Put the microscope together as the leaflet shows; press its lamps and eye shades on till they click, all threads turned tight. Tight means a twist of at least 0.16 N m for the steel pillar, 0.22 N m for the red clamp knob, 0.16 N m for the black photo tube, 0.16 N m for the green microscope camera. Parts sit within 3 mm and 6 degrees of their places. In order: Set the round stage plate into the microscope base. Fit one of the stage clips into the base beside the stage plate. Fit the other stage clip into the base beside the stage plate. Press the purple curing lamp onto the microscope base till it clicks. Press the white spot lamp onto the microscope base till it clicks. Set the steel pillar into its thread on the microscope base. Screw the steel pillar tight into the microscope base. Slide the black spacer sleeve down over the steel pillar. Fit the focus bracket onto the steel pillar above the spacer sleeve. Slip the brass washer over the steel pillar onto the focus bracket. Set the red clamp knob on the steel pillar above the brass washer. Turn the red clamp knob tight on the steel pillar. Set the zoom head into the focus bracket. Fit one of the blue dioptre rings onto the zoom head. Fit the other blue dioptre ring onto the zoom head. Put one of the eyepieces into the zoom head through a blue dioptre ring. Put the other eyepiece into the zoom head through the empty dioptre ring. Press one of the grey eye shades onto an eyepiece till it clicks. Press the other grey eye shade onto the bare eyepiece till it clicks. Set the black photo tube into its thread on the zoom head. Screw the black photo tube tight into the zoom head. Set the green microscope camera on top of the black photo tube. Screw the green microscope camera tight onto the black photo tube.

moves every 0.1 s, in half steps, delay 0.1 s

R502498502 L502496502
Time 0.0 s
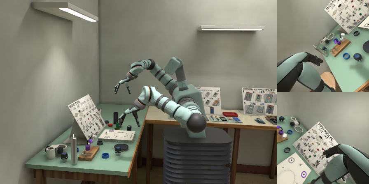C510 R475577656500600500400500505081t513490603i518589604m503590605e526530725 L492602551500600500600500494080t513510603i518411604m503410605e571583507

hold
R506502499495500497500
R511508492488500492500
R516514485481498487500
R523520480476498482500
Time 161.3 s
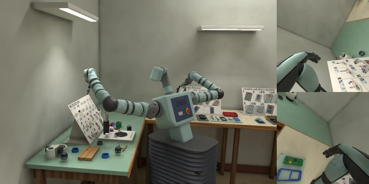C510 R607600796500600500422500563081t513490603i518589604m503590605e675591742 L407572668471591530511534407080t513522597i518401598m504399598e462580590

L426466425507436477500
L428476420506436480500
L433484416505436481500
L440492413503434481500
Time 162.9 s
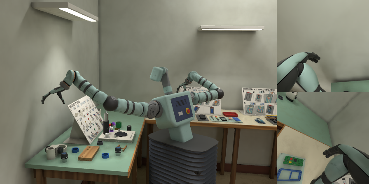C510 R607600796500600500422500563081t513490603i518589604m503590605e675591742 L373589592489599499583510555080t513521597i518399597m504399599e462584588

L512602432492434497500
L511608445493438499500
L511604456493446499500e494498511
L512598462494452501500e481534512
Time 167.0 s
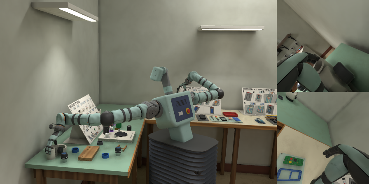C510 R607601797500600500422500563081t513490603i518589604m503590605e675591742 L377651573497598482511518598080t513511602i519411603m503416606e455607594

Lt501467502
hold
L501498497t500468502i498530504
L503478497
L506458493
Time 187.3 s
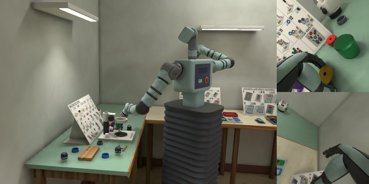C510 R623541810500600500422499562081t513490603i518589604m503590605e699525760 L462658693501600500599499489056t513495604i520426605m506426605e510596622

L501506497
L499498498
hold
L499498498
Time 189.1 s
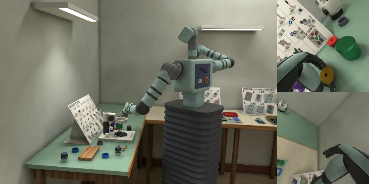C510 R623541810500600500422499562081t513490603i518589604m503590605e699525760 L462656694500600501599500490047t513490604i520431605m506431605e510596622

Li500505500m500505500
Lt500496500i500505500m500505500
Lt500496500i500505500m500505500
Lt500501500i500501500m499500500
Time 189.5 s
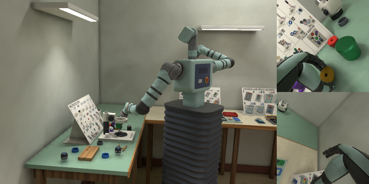C510 R623541810500600500422499562081t513490603i518589604m503590605e699525760 L462656694500600501599500490038t513487605i520437606m506437605e510596622

Lt500496500i500501500m500501500
Lt500492499i500502499m500502499
Lt500492499
L501494497t500492499i499504499m500504499
L501478497
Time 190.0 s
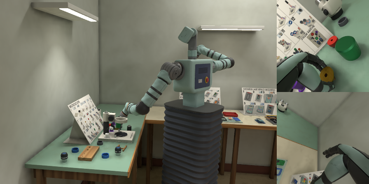C510 R623541810500600500422499562081t513490603i518589604m503590605e699525760 L462656693500600501599500490037t513486604i520436605m505436605e510596622

L499462498t501494499
L499460498
L501466497
L499478498
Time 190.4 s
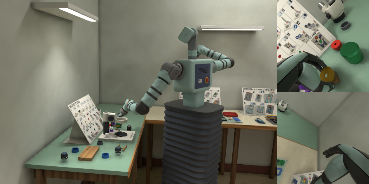C510 R623541810500600500422499562081t513490603i518589604m503590605e699525760 L462648693500600501599500490037t513486604i520437605m505437605e510595620

hold
hold
hold
L501474497
L500446494e490490491
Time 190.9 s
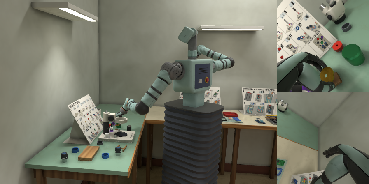C510 R623541810500600500422500562081t513490603i518589604m503590605e699525760 L462647693500600501599500490037t513486604i520437605m505437605e510595620

L494422485
L488404475
L480396463
L476396451e478472468
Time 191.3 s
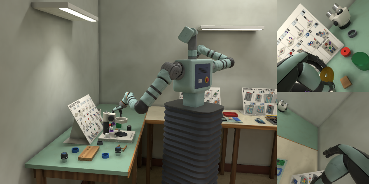C510 R623541810500600500422500562081t513490603i518589604m503590605e699525760 L460629690500600501599500489037t513486604i520437605m505437605e507592615

L472402442e475466460
L467406436
L464414428
L463422424497500499500
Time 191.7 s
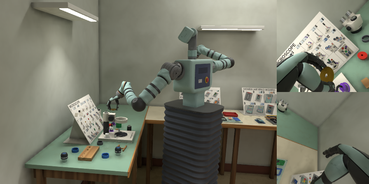C510 R623541810500600500422499562081t513490603i518589604m503590605e699525760 L454608677500600501599500489036t513486604i520437605m505437605e503584605

L464436426
L466456432
L475488450t499493499i500503500
L485516467
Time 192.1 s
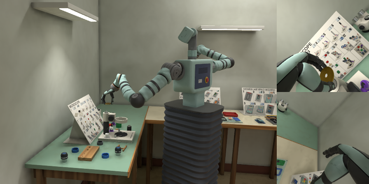C510 R623541810500600500422499562081t513490603i518589604m503590605e699525760 L446597662500600500599500489036t513486604i520437605m505437605e502577596

L493528483
L498526494
L501514497
L502502499
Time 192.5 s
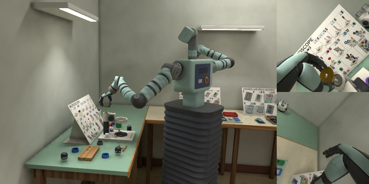C510 R623541810500600501422499562081t513490603i518589604m503590605e699525760 L445603659501600500599499489036t512486604i520437605m505437605e505579594

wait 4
Lt501493499
L500496500
hold
hold
L502510499
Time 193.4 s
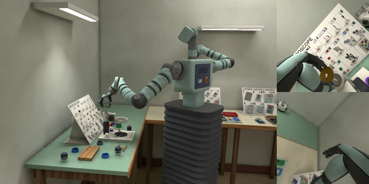C510 R623541810500600501422499562081t513490603i518589604m503590605e699525760 L445603659500600500599500489036t513486604i520437605m505437605e504579594

L502522499
L502522499
L502518499
L501512497
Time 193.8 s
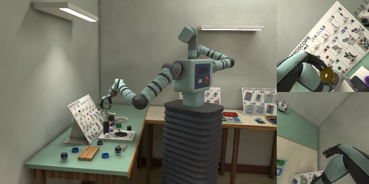C510 R623541810500600501422499562081t513490603i518589604m503590605e699525760 L445607659500600500599500489036t513486604i520437605m505437605e506581594

L501506497
L500504500
L500504500
L502504499
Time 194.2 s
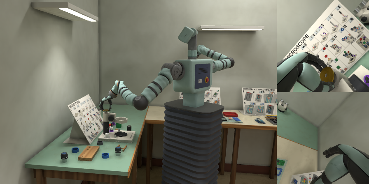C510 R623541810500600501422499562081t513490603i518589604m503590605e699525760 L445610659500600500599500489036t513486604i520437605m505437605e507581594

L501502497
L499500498
hold
hold
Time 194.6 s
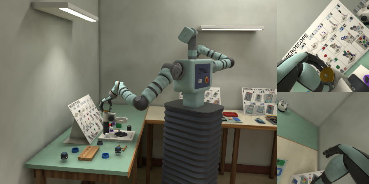C510 R623541810500600501422499562081t513490603i518589604m503590605e699525760 L445611659500600500599500489036t513486604i520437605m505437605e507581594

L502502499
L502506499
L499508498
L499506498
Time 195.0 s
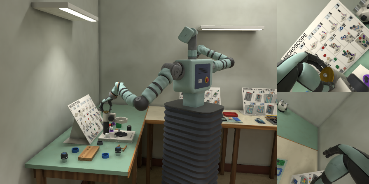C510 R623541810500600501422499562081t513490603i518589604m503590605e699525760 L445612659500600500599500489036t513486604i520437605m505437605e507582594

L502502499
L502500499
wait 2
Lt501497500i500502500m500502500
Lt500501500i500501500m500501500
Li500499500m500499500
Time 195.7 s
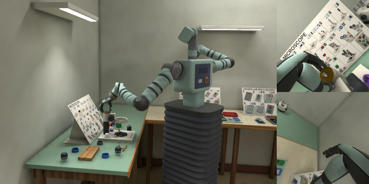C510 R623541810500600501422499562081t513490603i518589604m503590605e699525760 L445613659500600500599500489037t513487604i520436605m505437605e508582594

Lt500501500i500498500m500498500
Lt500502500i500497500m500497500
Lt500503500i500497500m500497500
Lt500507500i500494500m500493500
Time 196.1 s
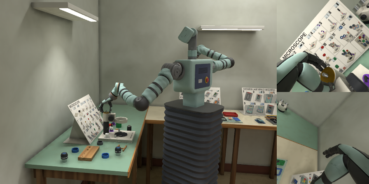C510 R623541810500600501422499562081t513490603i518589604m503590605e699525760 L445613659500600500599500489042t513489604i520434605m505434605e508582594

Lt500505500
Lt500503500m500496500
hold
L499486498
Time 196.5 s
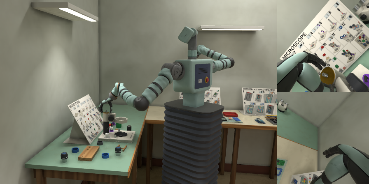C510 R623541810500600501422499562081t513490603i518589604m503590605e699525760 L445613659500600500599500489052t513493604i520429605m505428605e508582594

L499468498
L502460504500502500500
L502462510
L500474532500506500500t500502500i500498500m500498500
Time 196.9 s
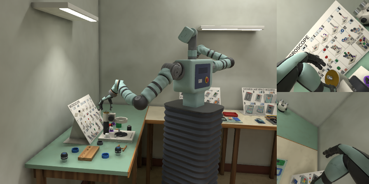C510 R623541810500600501422499562081t513490603i518589604m503590605e699525760 L445605661500600500599500488052t513493604i520429605m505428605e505580595

L500488565500510500500
L501504588500514500500
L502514605500520500500
L502524611503524501500
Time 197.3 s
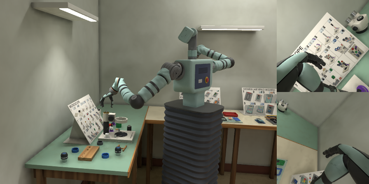C510 R623541810500600501422499562081t513490603i518589604m503590605e699525760 L445607679501600499597499478055t513495604i520427605m505427605e499582609

L501534610503526501500
L501546603501528502500
L502556596503528501500
L504570585503526501500
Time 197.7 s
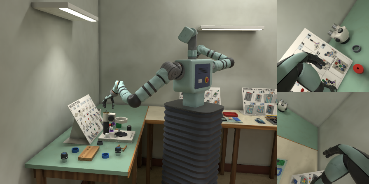C510 R623541810500600501422500562081t513490603i518589604m503590605e699525760 L445617702500600499591499458056t513495604i520427605m505426605e497584625

L503584570503524501500
L501588551503522501500
L502584532503518501500
L502568514503512501500
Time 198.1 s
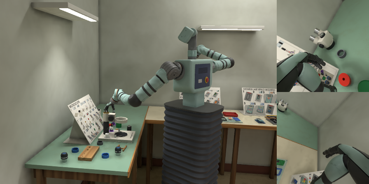C510 R623541810500600500422500562081t513490603i518589604m503590605e699525760 L445636715500600499583499444056t513495604i520427605m505426605e498586636

L501552502503508501500
L501532497
L501512497
hold
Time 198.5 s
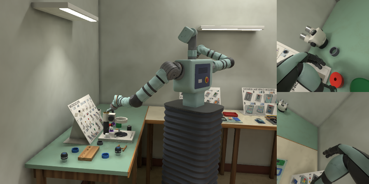C510 R623541810500600500422499562081t513490603i518589604m503590605e699525760 L445644716500600500581500441056t513495604i520427605m505426605e499588638

L499498498500500500500
hold
hold
L500516496
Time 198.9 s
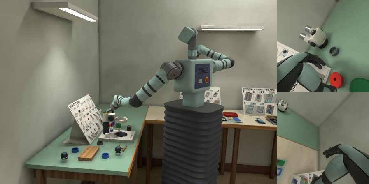C510 R623541810500600500422500562081t513490603i518589604m503590605e699525760 L445644716500600500581500441056t513495604i520427605m505426605e499587638

L500534494
L500538496
L501538497
L499532498500502500500
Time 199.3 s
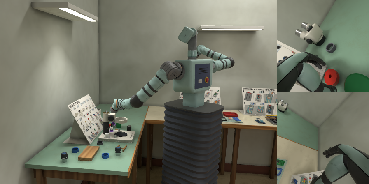C510 R623541810500600500422499562081t513490603i518589604m503590605e699525760 L445654715500600500581500441056t513495604i520427605m505426605e501589640

L499526498
L501514497
hold
hold
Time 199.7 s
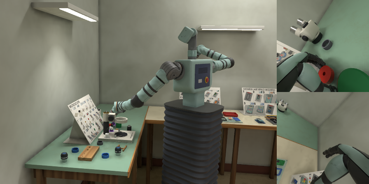C510 R623541810500600500422499562081t513490603i518589604m503590605e699525760 L445657715500600500580500440056t513495604i520427605m505426605e502589642

Lt500496500i500502500m500503500
Lt500494500i500504500m500505500
Lt500494500i500505500m500505500
Lt500495500i500505500m500505500
Lt500496500i500505500m500505500
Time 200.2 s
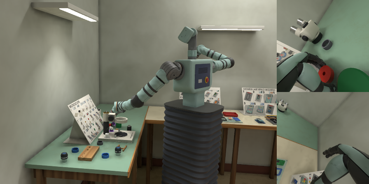C510 R623541810500600500422500562081t513490603i518589604m503590605e699525760 L445657715500600500580500440045t513489604i520432605m505432605e502589642

Lt500496500i500505500m500505500
Lt500496500i500505500m500505500
Lt500496500i500506500m500505500
Lt500496500i500506500m500505500
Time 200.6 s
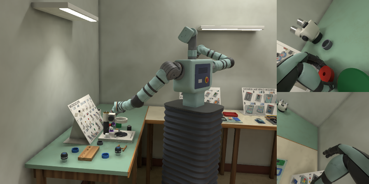C510 R623541810500600500422499562081t513490603i518589604m503590605e699525760 L445657715500600500580500440035t513486604i520438606m505438605e502589642

Lt500501500i499500500m500505500
Lt500495499i499504499m500502499
Lt501481496i499510498m500507498
Lt503469491i499515496m500512495
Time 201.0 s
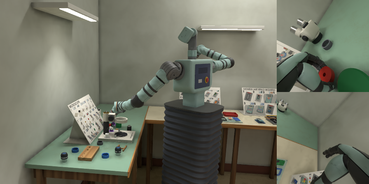C510 R623541810500600500422499562081t513490603i518589604m503590605e699525760 L445657715500600500580500440033t513485604i520439605m505440605e502589642

Lt502476494i499512497m500510497
Lt502475493i498513497m499512496
Li498514497
L499494498t502474493
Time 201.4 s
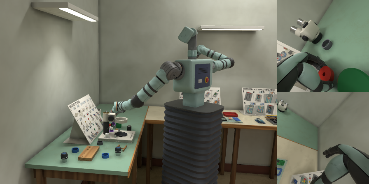C510 R623541810500600500422500562081t513490603i518589604m503590605e699525760 L445657715500600500580500440031t513483604i521440605m505440605e502589642

L499478498t502474492i498514496
L501462497t503473492m500513496
L501460497t503472491i498514496m500513495
L499464498i498514496
